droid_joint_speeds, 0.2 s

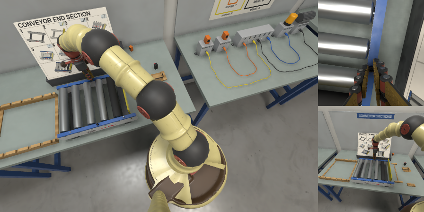R joints -10 45 20 57 0 57 111, 773 129 104, -1 0 -100, 98 -19 -1, 10. Torso joints 284. Base. Camera 28 155 905, 34 -28 -90, -62 -78 1

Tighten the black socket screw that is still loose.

[-0.01, -0.03, 0.02, 0.03, -0.03, -0.04, 1.38, 1.00, 0.000, 0.000, 0.000, 0.00]
